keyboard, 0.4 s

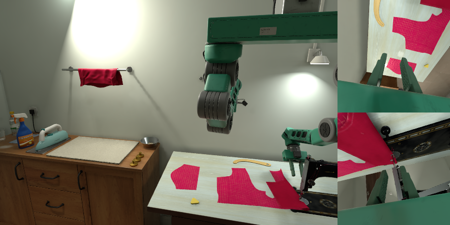R 679 598 930, -16 68 -71, 97 0 -23, 32. L 372 379 1163, 0 100 0, -23 0 -97, 35. Base. Camera 1448, 0 25 97, 100 1 0

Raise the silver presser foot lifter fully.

R> a3 f18 s31 k3 j1 x8
